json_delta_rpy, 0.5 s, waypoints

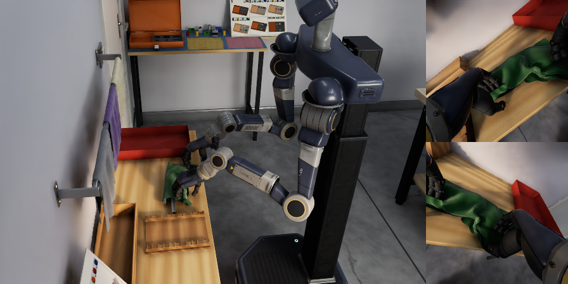R 451 -104 17, 9 12 -99, 96 -27 5, 38, tips 14 19 125, 21 72 126, 4 72 125, -13 73 122, -27 75 109. L 491 63 20, 5 -15 -99, -98 17 -7, 35, tips 15 -22 124, 21 -73 125, 4 -72 125, -12 -73 121, -28 -74 109. Base. Camera 557 1322 1057, -11 -83 -54, -99 12 1

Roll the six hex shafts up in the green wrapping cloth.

{"right": {"position": {"x": -0.1, "y": 0.9, "z": -3.3}, "rotation": {"roll": 0.0, "pitch": -0.1, "yaw": 0.3}, "thumb": {"thumb_x": -0.1, "thumb_y": 1.1, "thumb_z": -0.2}, "index": {"index_x": 0.0, "index_y": -0.7, "index_z": -0.5}, "middle": {"middle_x": -0.1, "middle_y": -0.6, "middle_z": -0.3}, "little": {"little_x": 0.1, "little_y": -0.1, "little_z": 0.0}}, "left": {"position": {"x": -2.3, "y": -0.1, "z": -5.9}, "rotation": {"roll": 0.1, "pitch": 1.3, "yaw": -0.1}, "grip": 0.33, "thumb": {"thumb_x": 0.1, "thumb_y": 0.1, "thumb_z": 0.0}, "index": {"index_x": 0.9, "index_y": 4.3, "index_z": -0.2}, "middle": {"middle_x": 0.0, "middle_y": 3.1, "middle_z": -0.6}, "ring": {"ring_x": 0.2, "ring_y": 0.3, "ring_z": 0.9}, "little": {"little_x": 0.1, "little_y": -0.2, "little_z": 0.0}}, "base": {"forward": 0.3, "left": 0.0, "turn_left": 0.0}}
